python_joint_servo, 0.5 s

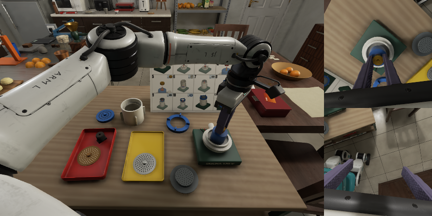R joints 7 137 24 105 -35 101 -152, 301 -322 403, 0 0 -100, 0 -100 0, 128. L joints 99 5 -101 61 -77 86 -52, 545 12 123, 0 0 -100, -95 30 0, 25. Torso joints 372. Base. Head 27 41. Camera 145 38 509, 67 34 -65, 45 -89 0
right.servo_j([0.131, 2.388, 0.413, 1.830, -0.619, 1.765, -2.656])
right.gripper.move(0.128)
left.servo_j([1.727, 0.080, -1.761, 1.066, -1.348, 1.493, -0.915])
left.gripper.move(0.025)
torso.move(0.372)
base.move(0.000, 0.000, 0.000)
head.move(0.470, 0.714)

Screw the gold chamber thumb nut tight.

right.servo_j([0.130, 2.389, 0.413, 1.829, -0.619, 1.765, -2.656])
left.servo_j([1.688, 0.087, -1.697, 1.067, -1.413, 1.525, -2.093])
left.gripper.move(0.000)
